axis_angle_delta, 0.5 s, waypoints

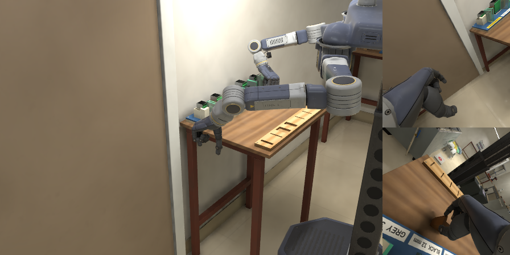R 447 -240 61, 5 20 -98, -97 23 0, 14, tips 15 26 124, 15 68 125, 6 43 73, -10 40 65, -21 40 58. L 390 538 180, 0 0 -100, -96 26 0, 43, tips 15 -7 125, 15 -86 125, 6 -43 74, -10 -40 66, -21 -39 59. Base. Camera -155 1599 880, 44 -77 -46, -88 -48 -3

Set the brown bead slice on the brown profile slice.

right position: 0.2 0.4 3.2; rotation: 0.12 -0.06 -0.99 14.1; gripper: 0.0; thumb: 0.1 1.8 -0.5; index: 0.2 -1.7 -0.5; middle: 0.0 0.0 -0.6; ring: 0.0 0.0 -0.6; little: 0.0 0.0 -0.4
left position: 0.0 0.0 0.0; rotation: -0.97 0.25 0.00 0.1; gripper: 4.3; thumb: 0.0 0.0 0.0; index: -0.1 -0.1 0.1; middle: 0.0 0.0 0.0; ring: 0.0 0.0 0.0; little: 0.0 0.0 -0.1
base: 0.0 0.0 0.0
